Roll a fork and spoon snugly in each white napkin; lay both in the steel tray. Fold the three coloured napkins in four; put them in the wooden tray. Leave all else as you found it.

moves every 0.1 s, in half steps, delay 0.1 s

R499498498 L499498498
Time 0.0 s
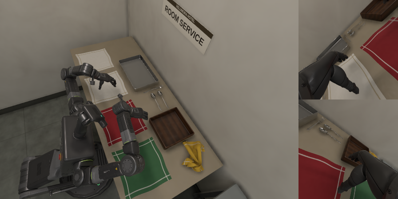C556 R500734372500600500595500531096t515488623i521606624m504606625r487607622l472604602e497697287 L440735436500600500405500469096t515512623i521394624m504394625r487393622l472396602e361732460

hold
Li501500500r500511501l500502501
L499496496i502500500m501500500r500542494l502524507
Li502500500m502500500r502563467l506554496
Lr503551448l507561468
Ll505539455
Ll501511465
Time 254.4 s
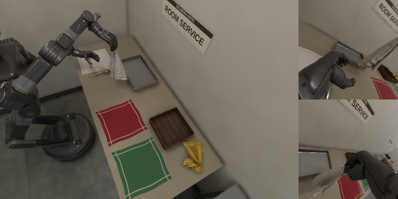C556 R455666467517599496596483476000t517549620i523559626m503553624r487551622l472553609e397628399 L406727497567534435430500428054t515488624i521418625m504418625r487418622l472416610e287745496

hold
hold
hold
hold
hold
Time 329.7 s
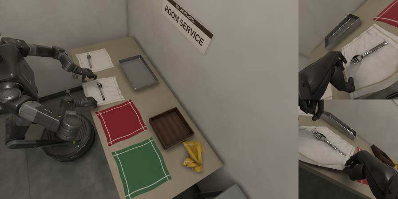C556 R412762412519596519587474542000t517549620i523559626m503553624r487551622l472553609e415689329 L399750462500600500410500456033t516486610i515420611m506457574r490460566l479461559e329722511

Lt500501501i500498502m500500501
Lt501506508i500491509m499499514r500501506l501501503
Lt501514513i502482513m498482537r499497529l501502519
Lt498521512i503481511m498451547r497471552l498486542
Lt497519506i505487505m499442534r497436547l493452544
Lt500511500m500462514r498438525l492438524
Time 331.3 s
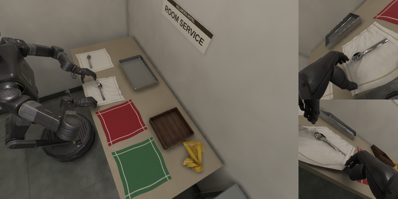C556 R412762412519596519587474542000t517549620i523559626m503553624r487551622l472553609e415689329 L396751464501600500410500456080t515501624i521408625m504405625r488405622l472404606e326723513

L475508509t500495500i500506500m500505500r500505500l500503501e481496514
L475512509501500502500t500491500i500505500m500505500r500509500l500506502
L477514506t500495500i500505500m500505500r500505500l500508501
L479516508t500492500i500505500m500509500r500505500l500508501
L481518505t500496500i500505500m500505500r500505500l500506500
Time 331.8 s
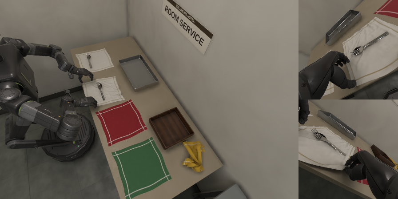C556 R412762412519596519587474542000t517549620i523559626m503553624r487551622l472553609e415689329 L389754466500600500410500456063t515493624i521416625m504413625r488415622l472414609e320723516

L483518505t500492500i500505500m500508500r500505500l500505500
L486516504t500496500i500505500r500505500l500505500
L490516503t500492500i500505500m500509500r500505500l500505500
L494512500t500496500i500505500m500505500r500505500l500506500
L496508501t500496500i500505500m500505500r500505500
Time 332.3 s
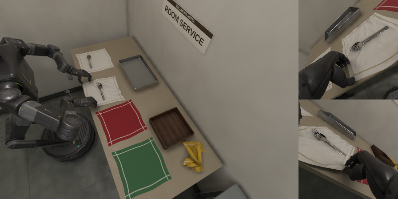C556 R412762412519596519587474542000t517549620i523559626m503553624r487551622l472553609e415689329 L386759467500600500410500456044t515483624i521424625m504425625r488422622l472422609e315724517

Lt500496500i500504500r500505500
Lt500496500i500503500
Lt500495499i500503500m500501500
Lt500499500i500501500
hold
Li500499500
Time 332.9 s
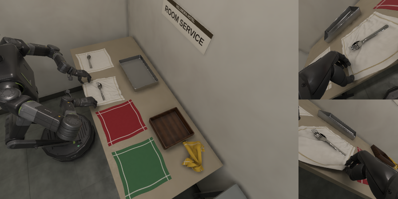C556 R412762412519596519587474542000t517549620i523559626m503553624r487551622l472553609e415689329 L386759467500600500410500456034t515478624i521429625m504429625r488428622l472426609e315725517

L498500501t500499500l500501500
L499506498t500499500
L499512498
L500514500i500501500
L499512502
L498512501499502498500
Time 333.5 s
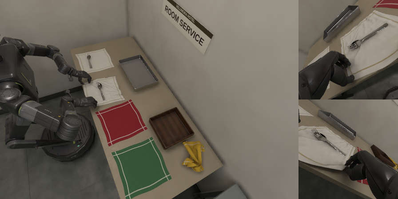C556 R412762412519596519587474542000t517549620i523559626m503553624r487551622l472553609e415689329 L386762467500600500410500456033t515477624i521429625m504429625r488428622l472426609e314725517

L500510500
hold
hold
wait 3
L498502501
L498504501
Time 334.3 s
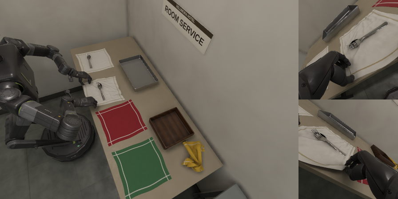C556 R412762412519596519587474542000t517549620i523559626m503553624r487551622l472553609e415689329 L386764467500600500410500457033t515477624i521430625m504429625r488428622l472426609e313726517

L498506501
L498506501
L498506501
Lt500498500i500502500m500502500r500502500l500502500
L500506500t501495499i500503500m500501500r500506500l500506500
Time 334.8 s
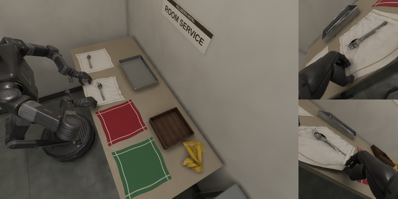C556 R412762412519596519587474542000t517549620i523559626m503553624r487551622l472553609e415689329 L386765467501600500410500457033t515477624i521430625m504429625r488428622l472426609e312726517

L501506502t501486497i500507499m500503499
Lt503476493i500512497m500506498r500505500l501504500
L501504502t503473490i500515495m500508497l501503500
L501504502t502479492i500512496m500507498r500503500l500503500
L502502501t501488496i499508498m500506500r500504500l500504500
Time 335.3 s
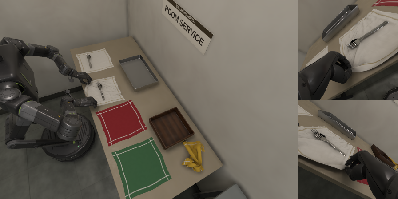C556 R412762412519596519587474542000t517549620i523559626m503553624r487551622l472553609e415689329 L386765467500600500410500457001t517455618i521441623m504437622r488435622l473433609e312726517

L501504502t501488495i499509497m500504500r500504500
L501504504t501488495i499511497m500504500r500504500l500504500
L501506504i500512497m500504500r500504500l500504500
L503506503t502487494i500513496m500504499
L503506503t502485493i500514496m500504499r500503500l500503500
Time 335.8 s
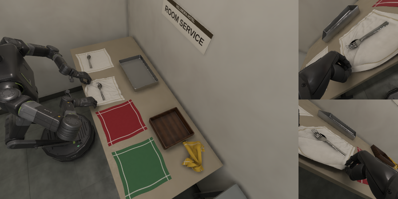C556 R412762412519596519587474542000t517549620i523559626m503553624r487551622l472553609e415689329 L387765467501600500410501457000t517454619i521441624m504442623r488441622l472439609e312726517

Lt501484493m500504499
L501506504t501483492i499514495r500502500l500502500
L502506501t501481491i498515494m500504499r500502500l500502500
L503506503i498516494r500502500l500502500
L501504504r500502500
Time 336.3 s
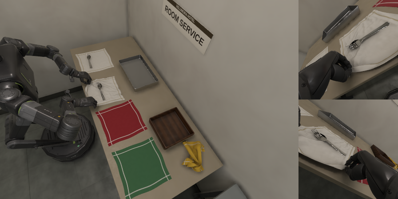C556 R411762412519596519587474542000t517549620i523559626m503553624r487551622l472553609e415689329 L388765467501600500410501457000t517454620i521441625m504445623r488445622l472443609e313726517

Lt502481491m500504499l501502500
Lt502480490i499517493r500501500
Li499518493r500501500
Lt502480490m501505498r500502500l500501500
L499506502
Lt503479490l500501500
Li500519493
R501496502 L501502504
R503490503499500502500 L501494504t503479489m500506497l500501500
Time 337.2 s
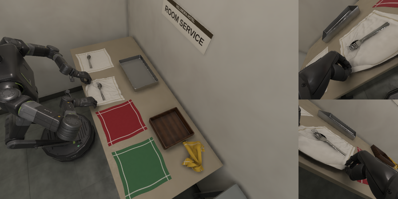C556 R411762412519596519587474542000t517549620i523559626m503553624r487551622l472553609e415689329 L388764467501600500410501457000t516454621i519441626m504446624r488448622l473446609e313726517

R505482505497500503500 L504484505499500504500i500520492r500501500
R510472506497500505500 L507474504t503478489
R514468506495500505500 L512470505499500502500
R519464509494500508500 L514468506499500502500
R524464512494500508500 L518466512499498504500t503478488i502521492m501507497r500501500l500501500
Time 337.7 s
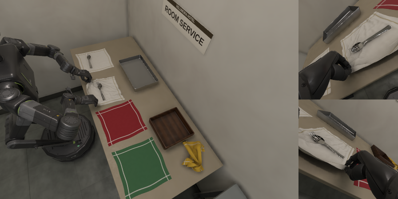C556 R414756413515598516588479543000t517549620i523559626m503553624r487551622l472553609e415685329 L390760469498600499410498457000t516453621i518441626m503445624r488449622l473447609e316724517

R528466513494500508500e506460507 L522468513499498504500
R531470516494500508500e507462511 L524472512497500505500
R534472518492500508500e508464512 L527476513497500505500i498519492r500501500l500501500
R536476519492500508500e508466512 L529476515
R536480519494500508500 L529480515499500502500
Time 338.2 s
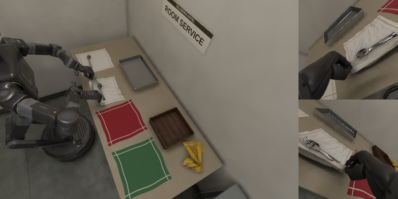C556 R422748417507599509589489544000t517549620i523559626m503553624r487551622l472553609e417675330 L396752472494600497410494456000t517449620i519442626m504449623r488450622l472448609e322721517

R538486519494500508500 L531484514499500502500t502483490
R539492520494500508500 L531488516497500505500
R541496520494500508500 L532492518
R541498520494500508500 L534496518499500502500
R539504520494500508500 L531502516499500504500
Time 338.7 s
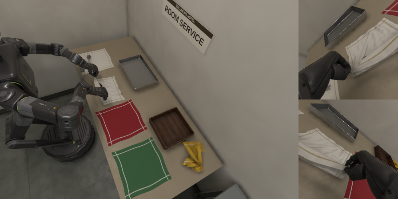C556 R433746422500600504590499544000t517549620i523559626m503553624r487551622l472553609e418670335 L405750476491599496411490456000t516449620i517442626m504449623r488450622l472448609e327718517

R536512519494500508500e508494529 L531506516499500504500
R533518516494500508500e508498535 L529512515499500502500
R531524514494500508500e507502533 L527520513499500502500
R527528513494500508500 L522524513499500502500
R522534513494500508500 L517528510497498503500
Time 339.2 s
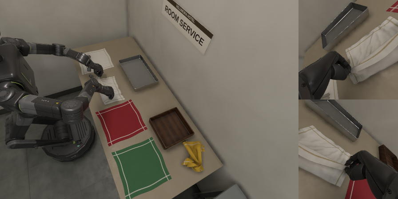C556 R442751426491600498589509544000t517549620i523559626m503553624r487551622l472553609e420669343 L413753480487599494411486457000t516449620i517442626m504449623r488450622l472448609e331716515

R517534510494500508500 L512530507
R512530507495500505500 L509528504499500502500
R507526504497500505500 L505522503
R505520503497500503500 L501516502501500502500e504498499
R502512501 L500512500
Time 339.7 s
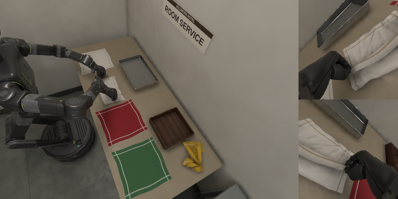C556 R446760428485599493589516543000t517549620i523559626m503553624r487551622l472553609e422673349 L416761481484598493412483456000t516449620i517442626m504449623r488450622l472448609e333718512

L501504502
R498500499500500500500
hold
hold
L498498501498500501500
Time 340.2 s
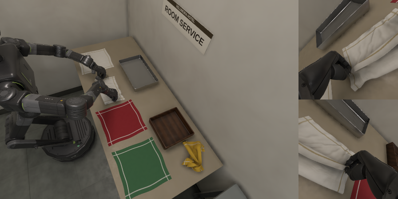C556 R446761428485599493589517543000t517549620i523559626m503553624r487551622l472553609e422674351 L417762482484598493412482456000t516449620i517442626m504449623r488450622l472448609e333718512

hold
R498496501 L498498501500500500500
L498498499
hold
hold
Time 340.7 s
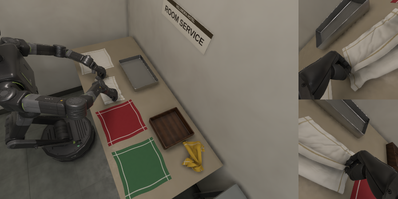C556 R446761428485599493589517543000t517549620i523559626m503553624r487551622l472553609e422674351 L417762482484598492412482456000t516449620i517442626m504449623r488450622l472448609e333718512

R500498500 L501498502
R502498501t501513494i497484494m501497498r500502500l500502500 L503498503t502488494i503518493m500502499r500498500l500499500
R503494503t499497501i498495498m501505500r500508500l499507501 L505494503t500504501i504506497m500495501r500493500l498492500
R505490503t498488504i498499499m501505501l501507500 L505490503t499513504i503503499m500494502l500492500
R505486503t498479505i499505500m500511502r500512500l500510500 L505486503t499521505i501494500m500487503r500491500l500490500
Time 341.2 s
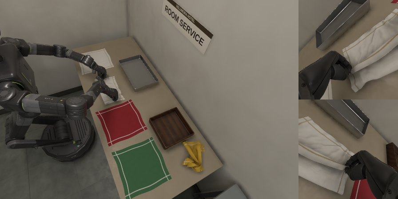C556 R447761429485599492588517543000t517548620i522560626m504555624r487555622l472557610e422674351 L418761482484598492412482456000t516451620i520443626m504447623r488446622l471444609e333717512

R505484503t499483504i500502500m500506501r500504500l501505500 L505484503t499514504i500498500m500495502r500495500l501496500
R505480503t500487501i500507500m500507500r500507500l500508500 L505478503t500512501i500492500m500493500r500492500l500493500
R503476503t500490500i500509500m500509500r500509500l501509500e501484504 L505474503t500511500i500490500m500491500r500488500l500491500
R505476503500498500500r500509500l500509500e501482502 L509474502500502500500t500510500i500490500m500490500r500489500l500490500
R505478503500492500500t500496500l500506500 L511476501500508500500l501492500
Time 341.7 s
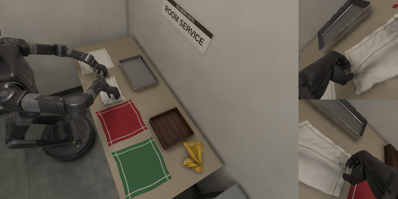C556 R449756430485599493588517543029t515525625i521568625m504568625r487568622l473570609e422671351 L419757483484598492412482457025t515473624i521433625m504433625r488433622l472432609e335716512

R509478502502480499500 L515476502499520496500t500503500
R509480504504470499500 L515480502498530494500
R512480505505464496500 L518482503498536494500
R512482507505464496500 L519484501498536494500
R514486506506464498500 L521486502498538494500
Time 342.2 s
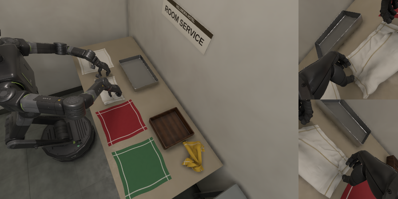C556 R452751431488599492576515563034t515522625i521571625m504571625r487572622l473574609e421669349 L424752483485599495404484478033t515477624i521429625m504429625r488428622l473426609e336712514

R515490508506464498500 L521488502498538494500
R515492508506462498500e500504500 L521490502498536494500
R517492508505462496500 L523492502498536494500
R519494507505462496500 L523494502498536494500
R517498508505462496500 L523496502498536494500
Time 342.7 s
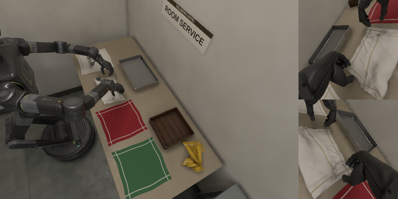C556 R457749433492599493551510585034t515522625i521571625m504571625r487572622l473574609e421670347 L431750484489599498401489512033t515477624i521429625m504429625r488428622l473426609e338709514

R517502508505462496500 L521500502500536494500
R517504508505462496500 L521502502500538492500
R514508506505464496500 L521506502498538494500
R512512505503464497500 L521508502498538494500
R510514506503462497500 L519510501498536494500
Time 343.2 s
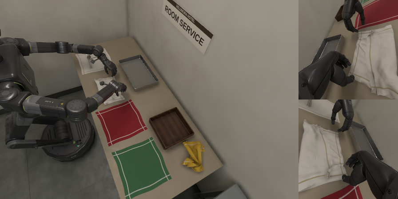C556 R462751435496600496521505598034t515522625i521571625m504571625r487572622l473574609e421679349 L437751485493600500410494544033t515477624i521429625m504429625r488428622l473426609e343707512

R509516504505462496500 L515514502498538494500
R507518502505462496500 L511518501498538494500
R502518501505464496500 L509520502500536494500
R501516502503470497500e497518534 L507518502501528496500
R500514500501480498500 L502516501499520496500
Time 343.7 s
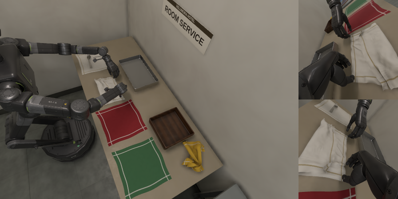C556 R464756436499600499488500599034t515522625i521571625m504571625r487572622l473574609e420688356 L442756485498600500429499571033t515477624i521429625m504429625r488428622l473426609e349706505

R498508501502490499500 L500512500
R498506499 L496510501500504500500
R498502501
hold
hold
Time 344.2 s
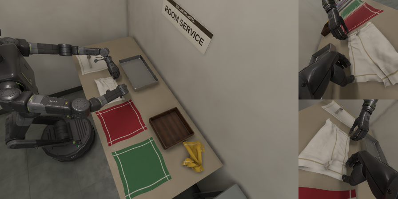C556 R464759436499600500481499598034t515522625i521571625m504571625r487572622l473574609e420690360 L442759485499600500435500576033t515477624i521429625m504429625r488428622l473426609e352706502

hold
R496504501499500498500 L498504499
R496510501 L498512499501500498500
R498514501 L498516499
R500514500 L496514501
R498514501 L496514501
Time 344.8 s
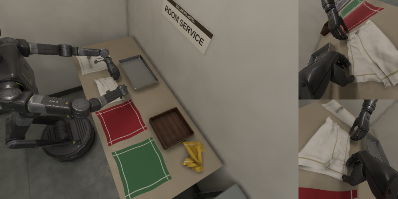C556 R464761436500600500481500598034t515522625i521571625m504571625r487572622l473574609e420692361 L442761485500600501435500576033t515477624i521429625m504429625r488428622l473426609e352707501

R496514499 L498514501
R496508499499498498500 L498508499
hold
R498496501
hold
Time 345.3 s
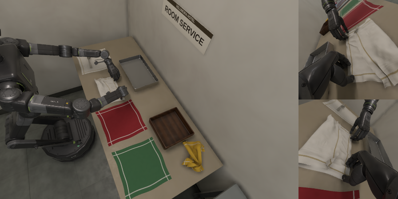C556 R464764436501600500480500598034t515522625i521571625m504571625r487572622l473574609e419693361 L442764485500600501434500576033t515477624i521429625m504429625r488428622l473426609e352708500

hold
R498500501 L498500501
R498502501 L498504501
R498504499 L498504501
R498504499 L496506501
Li501499500
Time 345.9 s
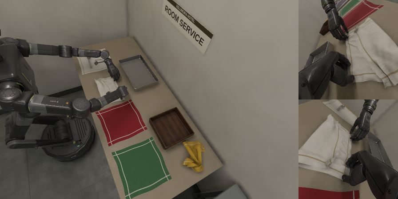C556 R464764436501600500480500598034t515522625i521571625m504571625r487572622l473574609e419694362 L442764485500600500435500576033t515477624i521430625m504429625r488428622l473426609e352708500

R498506501t500501500r500497500l500498500 Lt500499500r500502500l500502500
R496506501t501506499i500497499m500498499r500494500l500494500 L498506499t500494499i500503499m500502499r500506500l500507500
R496506501t501512498i500494499m500497499 L499506498t501488498i500506499m500504499
R497506503t502522495i500490498m500494499 L499506496500500500500t502478494i499511498m500506498
R497504503t503528490i500486496m500492498l500498500 L499506496t503472490i499515496m500508498r500502500
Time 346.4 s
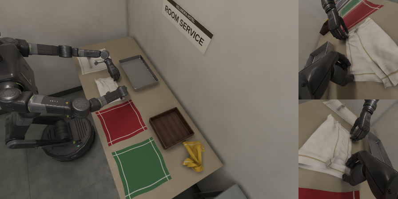C556 R464765437501600500480500598028t515527624i521568625m504570625r487567622l473569609e419694363 L442765485500600500434500576026t515473623i521432624m504430625r488433622l473431609e353707499

R496504501t502524490i500487496m500492498r500497500l500497500 Lt502477491i499513496m500508498r500503500l500502500
R498502501t501514494i499489497m500493498r500496500l500496500 L498504499t501487495i500510497m500506499r500504500l500503500
R498502501r500495500l500496500 L498504499i500509498m500505499r500505500l500505500
R496504501t501509496i499489497m500496499r500496500l500496500 L499504498t501494498i500510498m500504500r500504500l500505500
R496504501t501510496i500489497m500496500r500497500l500497500 L499504498r500504500l500504500
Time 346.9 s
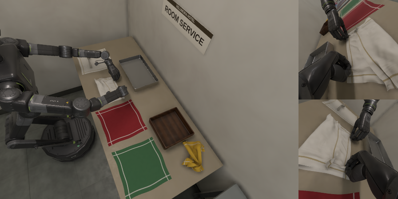C556 R464765438501600500480500598000t517548618i520560623m504560623r487562622l472564609e419694364 L443765484501600500434500575000t516449617i521442623m504441622r488438622l473436609e353708499

R497506503t501511495i500488497r500498500l500497500 L499506496t502492497i500510497m500503500r500504500l500504500
R497506503t501513494i500487496m501496500r500498500 Lm500503500l500503500
R497506503498500501500t502514493i499486495m501496499r500497500l500497500 L499506496t502490496i499511496m501503499r500503500l500503500
R497506503t502515493m500496499 Lt502488495i499512496m501503499
R497506503i499486495r500498500l500498500 L499506496m500503499r500502500l500502500
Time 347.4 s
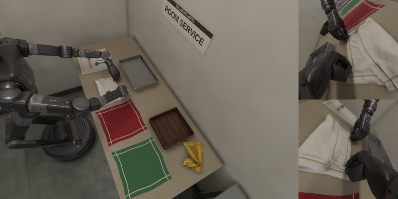C556 R464765439501600500480500598000t516548619i521558624m504556623r487558622l472560609e419694364 L444765484501600500434501575000t516449618i521444623m504445623r488444622l472442609e354707498

R497506503t503516493r500498500 Lt503487494i499513495m500504499
R497504503i500485495m500496499l500498500 L499506496t503487493i499514495r500502500l500502500
Rr500498500 Lt503486493m500504499
Rt503517491i500484494m501495498l500498500
Ri499483494m501495498r500498500 L498506499i499514494m500505498r500501500l500501500
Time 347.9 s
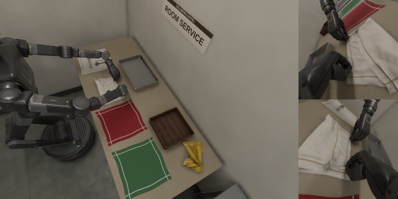C556 R464765439500600500480500598000t516548620i521558625m504555623r487555622l472556609e419694365 L444765483501600500434501575000t515449618i521445624m504446623r488447622l472445609e354707497

Rl500499500 Lt504485492i498515494r500502500l500502500
R498498501500500500500t502518491 L498498501500500500500t500512506i499499501m500498502r500503500l500503500
Rt503519491i500483493m500495498r500499500l500499500 Lt500509506i499502501m500501502r500506500l500506500
Lm500502502
Rt503519490i499482493r500499500l500499500 Lt500501502i500505500m500504500
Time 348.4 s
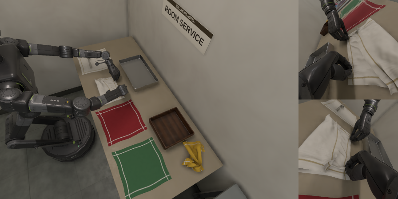C556 R464764440500600500480500598000t516548620i521558625m504554624r487553622l472555609e419694365 L445764483501600500434501575000t514457624i521445625m504446625r488451622l472449610e354707497

Rt502520490m500494498r500499500l500499500 Lt501496500i500505500m500505500
Rl500499500 Lt501495500i500506499m500505500
Ri499481492r500499500l500499500 Lt501494499m500501500
Rt503520489i500480492m501494497r500499500l500498500 Lt502487496i499509497m501503498
L496496499t501491496i499506497m501501498r500498500l500498500
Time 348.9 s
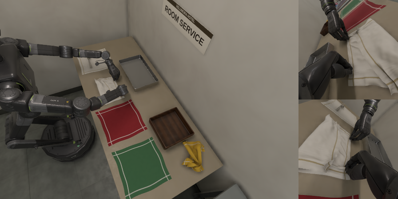C556 R464764440500600500480500598000t515549621i519559626m503553624r487551622l472554609e419694365 L444764483501600500434501575000t514457625i521448626m503450626r488453622l472451609e354707498

Rr500499500 L496488499t501495498i500505498
Rt502521489 L492484502498502499500t501504499i500496500m500496499r500493500l500493500
L485484506495504495500i500498500m500498500r500496500l500495500
L479490508t501505500i500493501m500493501r500493500l500493500
L479494508498502499500t501509500i500493500m500490501r500493499l500492500
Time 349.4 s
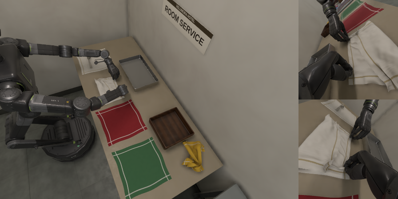C556 R464764440500600500480500598000t518549621i524558626m504551623r487550622l472552609e419694365 L443762484503600498436503577000t514461624i521450625m504448625r488448622l472445609e352708500

L486496504t501513500i500482501m500489500r500489500l500488500
Lt500514500i500482499m500485500r500486500l500486500
Lr500488500l501490500
L498498501m500493500r500492500l501493500
Lr500496500
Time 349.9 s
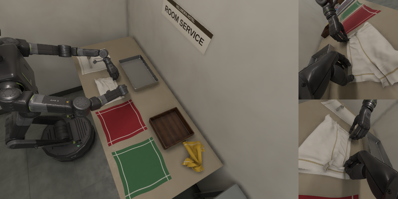C556 R464764440500600500480500598000t518549621i524558626m504551623r487550622l472552609e419694365 L441762484503600497436504577032t515477625i521430625m504429625r488431621l472429609e350709503

L496498501l500498500
L496502501
L494504502
L496506499498498501500
L496506501
